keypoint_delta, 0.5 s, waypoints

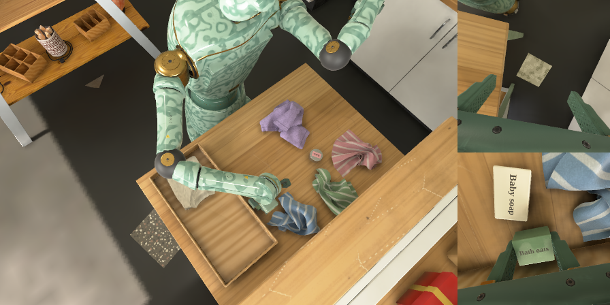R 103 981 170, 1 100 0, 61 -1 -79, 49. L 478 789 798, 0 100 0, 79 0 61, 110. Base. Camera 1011, -1 94 34, 100 1 0

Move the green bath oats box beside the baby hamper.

R501506502501500496495500504 L500500500 B500500500
